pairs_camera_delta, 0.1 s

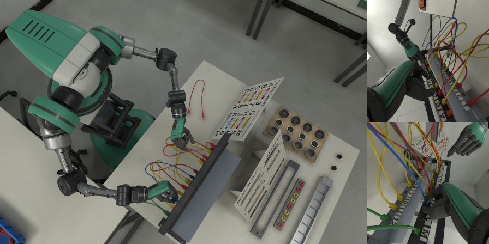R -38 323 975, 66 66 36, 60 -75 28, 0, tips 17 37 124, 16 59 126, 7 45 63, -10 43 56, -22 42 51. L 24 103 1021, 64 69 35, 63 -73 27, 15, tips 15 -25 125, 15 -68 126, 7 -43 74, -10 -40 66, -21 -39 59. Base. Camera 1310, 0 -36 -93

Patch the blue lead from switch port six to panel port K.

R: position x=+10 y=+13 z=-2 rotation rx=-0.2 ry=+0.2 rz=+0.4 grip=+1 thumb thumb_x=+4 thumb_y=+35 thumb_z=-19 index index_x=+7 index_y=-34 index_z=-19 middle middle_x=+0 middle_y=+0 middle_z=-1 ring ring_x=+0 ring_y=-1 ring_z=+0 little little_x=+1 little_y=-1 little_z=+0 | L: position x=+2 y=+3 z=+1 rotation rx=+0.1 ry=-0.1 rz=+0.0 grip=-1 thumb thumb_x=+0 thumb_y=+0 thumb_z=+0 index index_x=+0 index_y=+0 index_z=+0 middle middle_x=+0 middle_y=+0 middle_z=+0 ring ring_x=+0 ring_y=+0 ring_z=+0 little little_x=+1 little_y=+0 little_z=+0 | base forward=+0 left=+0 turn_left=+0.0
